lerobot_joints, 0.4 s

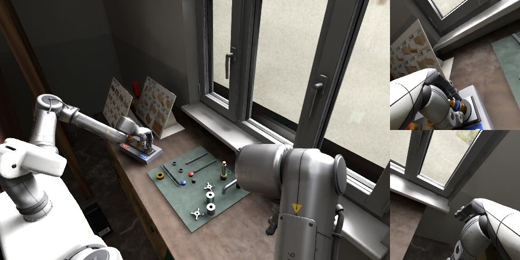R joints 86 109 -46 102 -89 97 -137, 454 -480 1224, 0 1 -100, 88 -48 0, 104, tips 9 -10 133, 25 112 135, 7 113 135, -11 113 131. L joints 82 88 -104 124 42 -55 95, 604 405 864, -1 0 -100, -95 -32 1, 19, tips 15 -30 134, 25 -66 136, 7 -65 136, -11 -44 67. Torso joints 622. Base. Camera 101 -566 1690, 55 61 -57, 71 -70 -5
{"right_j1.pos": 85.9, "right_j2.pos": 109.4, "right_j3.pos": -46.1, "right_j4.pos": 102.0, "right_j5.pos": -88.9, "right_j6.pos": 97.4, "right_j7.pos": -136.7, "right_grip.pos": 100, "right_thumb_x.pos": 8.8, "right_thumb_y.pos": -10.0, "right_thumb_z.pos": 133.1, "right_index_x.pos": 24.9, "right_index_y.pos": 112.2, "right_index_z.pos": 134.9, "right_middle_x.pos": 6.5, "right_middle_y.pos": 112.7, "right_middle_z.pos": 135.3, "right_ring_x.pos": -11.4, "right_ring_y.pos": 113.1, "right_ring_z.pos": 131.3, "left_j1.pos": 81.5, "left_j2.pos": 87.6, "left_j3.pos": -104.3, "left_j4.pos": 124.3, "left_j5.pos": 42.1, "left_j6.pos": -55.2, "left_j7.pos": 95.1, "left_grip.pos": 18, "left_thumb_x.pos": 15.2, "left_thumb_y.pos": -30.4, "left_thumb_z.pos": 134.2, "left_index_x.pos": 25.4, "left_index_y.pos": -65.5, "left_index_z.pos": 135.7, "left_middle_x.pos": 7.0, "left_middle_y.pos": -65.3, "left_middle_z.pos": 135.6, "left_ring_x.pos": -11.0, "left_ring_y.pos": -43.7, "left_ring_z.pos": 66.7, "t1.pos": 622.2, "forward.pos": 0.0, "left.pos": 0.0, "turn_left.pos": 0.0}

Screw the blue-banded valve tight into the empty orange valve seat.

{"right_j1.pos": 86.0, "right_j2.pos": 109.3, "right_j3.pos": -46.0, "right_j4.pos": 101.8, "right_j5.pos": -89.0, "right_j6.pos": 97.7, "right_j7.pos": -136.8, "right_grip.pos": 100, "right_thumb_x.pos": 8.8, "right_thumb_y.pos": -9.9, "right_thumb_z.pos": 133.1, "right_index_x.pos": 24.9, "right_index_y.pos": 112.2, "right_index_z.pos": 134.9, "right_middle_x.pos": 6.5, "right_middle_y.pos": 112.7, "right_middle_z.pos": 135.4, "right_ring_x.pos": -11.4, "right_ring_y.pos": 113.0, "right_ring_z.pos": 131.4, "left_j1.pos": 90.9, "left_j2.pos": 91.2, "left_j3.pos": -115.8, "left_j4.pos": 118.7, "left_j5.pos": 61.8, "left_j6.pos": -24.4, "left_j7.pos": 44.0, "left_grip.pos": 4, "left_thumb_x.pos": 14.3, "left_thumb_y.pos": -35.0, "left_thumb_z.pos": 133.1, "left_index_x.pos": 24.6, "left_index_y.pos": -61.2, "left_index_z.pos": 134.4, "left_middle_x.pos": 7.1, "left_middle_y.pos": -61.4, "left_middle_z.pos": 133.6, "left_ring_x.pos": -11.0, "left_ring_y.pos": -44.6, "left_ring_z.pos": 63.7, "t1.pos": 620.8, "forward.pos": -0.1, "left.pos": 0.0, "turn_left.pos": 0.0}
